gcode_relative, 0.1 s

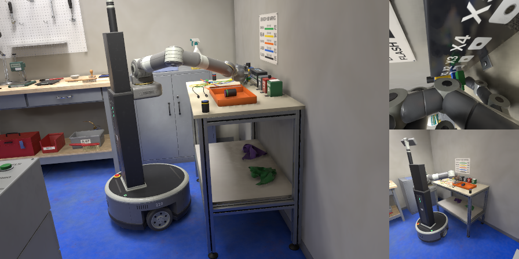R 758 -137 920, 80 51 -32, -29 -13 -95, 7, tips 0 1 164, 30 -52 60, 0 31 182, -30 -53 59. Base. Camera -406 -2128 1274, 33 89 -30, 93 -37 -8

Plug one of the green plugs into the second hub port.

G91 G1 X1.1 Y0.0 Z0.0 A-1.0 B0.0 C0.0 S0.0
